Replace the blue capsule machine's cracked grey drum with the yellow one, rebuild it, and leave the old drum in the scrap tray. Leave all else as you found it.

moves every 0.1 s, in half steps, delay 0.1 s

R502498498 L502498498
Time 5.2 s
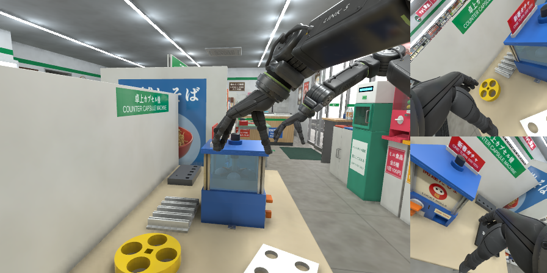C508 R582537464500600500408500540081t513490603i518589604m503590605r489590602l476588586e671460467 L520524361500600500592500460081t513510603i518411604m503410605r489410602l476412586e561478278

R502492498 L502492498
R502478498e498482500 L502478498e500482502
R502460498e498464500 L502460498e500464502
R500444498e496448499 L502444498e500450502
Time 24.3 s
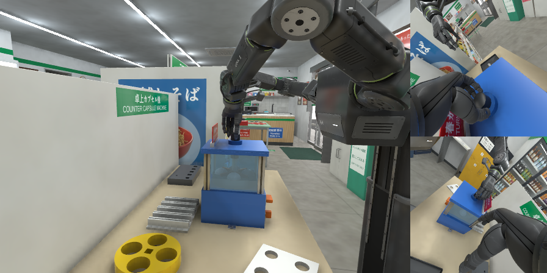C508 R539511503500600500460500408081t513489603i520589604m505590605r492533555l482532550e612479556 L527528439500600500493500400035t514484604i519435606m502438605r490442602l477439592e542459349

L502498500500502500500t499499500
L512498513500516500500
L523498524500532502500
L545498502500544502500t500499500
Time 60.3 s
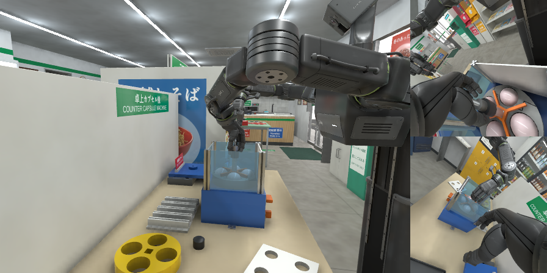C508 R538525501500600499460499408059t513503605i520574605m506575605r491533555l482533550e612484556 L530542441500600500437500422043t507492604i518437605m503437605r490437602l477434591e533479358

L514498429t505492500
L478500452t501497500
L451500489t500499500i500500499
L437500525t500501500
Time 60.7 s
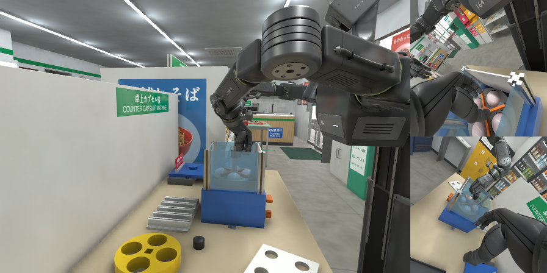C508 R539524501500600499460499408059t513503605i520574605m506575605r491533555l482533550e612484556 L531542431500600500437500422035t513484605i518437606m504437605r490435602l477434591e537478348

L428500548e476514564
L446500560r499511499e479506567
L486502564m498510499r499507499e485496560
L528502549i498508500r500501500
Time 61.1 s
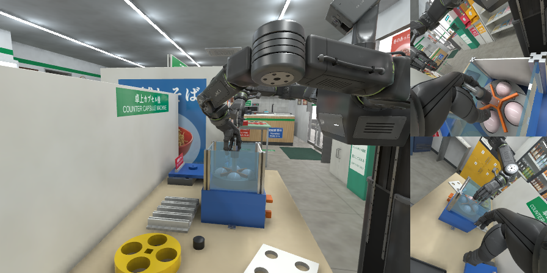C508 R539525501500600499460499408059t513503605i520574605m506575605r491533555l482533550e612484556 L522542439500600500437500423040t513485605i519431605m504435606r490436602l477434591e533480356

L558498515m500501500
L565496473i500501500
L562496442m500499500
L545498428t506494500i500499500e524490429
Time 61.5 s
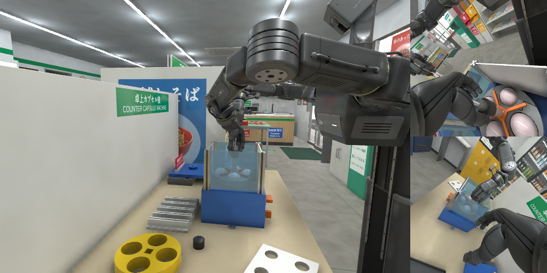C508 R538525501500600499460499408059t513503605i520574605m506575605r491533555l482533550e612484556 L529542441500600500437500422042t507492604i518437605m503437605r490436602l477434591e533478358

L514498429t505493500e522496439
L478500452t501498500
L451500489
L437500525
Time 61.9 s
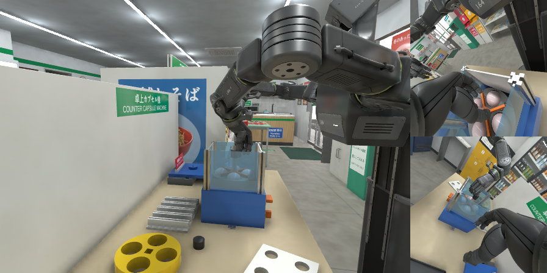C508 R539524501500600499460499408059t513503605i520574605m506575605r491533555l482533550e612484556 L531542431500600500437500422036t513485605i518436605m503436605r490435602l477434591e537477348

L428500548
L441500555r499510499e480508563
L469502546m499510499r499507499e487498550
L495500532i498509500r499501500
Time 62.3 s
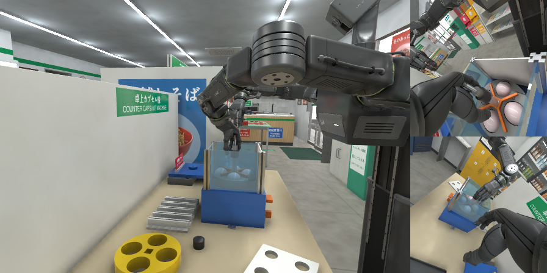C508 R539525502500600499460499408059t513503605i520574605m506575605r491533555l482533550e612484556 L522542439501600500437500423040t513485605i519430605m503434606r490436602l477434591e533480356

L511498517i499506500m500501500
Li500501500
hold
hold
